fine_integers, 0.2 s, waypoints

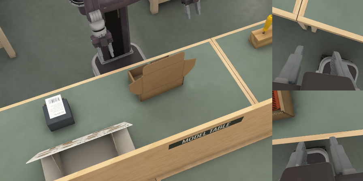R 372 -184 135, 39 1 -92, 0 -100 0, 44. L 325 332 151, 40 3 -92, 7 -100 0, 52. Base. Camera 1352 -404 1380, -50 18 -85, 41 91 -4
37220,-18450,13471,-30724,-45,-6309,4413,32484,33174,15149,-30565,-1098,-6335,5242,0,0,0

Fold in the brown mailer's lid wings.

40339,-18999,14522,-29251,-417,-8197,4507,35220,31964,15604,-30958,47,-8060,4489,-44,12,1
